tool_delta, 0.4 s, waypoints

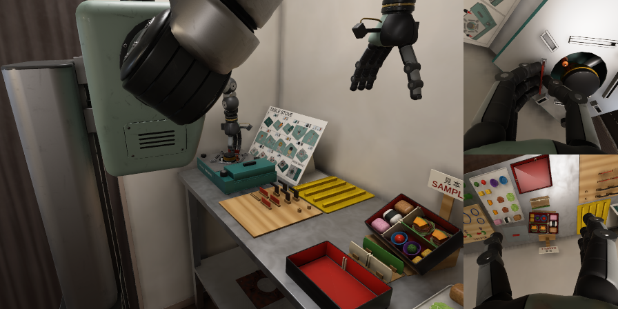R 335 98 671, 0 100 0, -34 0 94, 126, tips 0 -75 145, 23 74 147, 0 74 147, -23 74 147. L -3 485 1397, 4 99 11, -31 12 -94, 1, tips 0 11 145, 23 -7 147, 0 -8 146, -23 -8 147. Base. Camera 1432, -1 34 94, 100 3 0

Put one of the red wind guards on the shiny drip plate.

R500500500i500500500m500500500r500500500 L500500499500500500509t500506500i500494500m500495500r500494500 B500500500
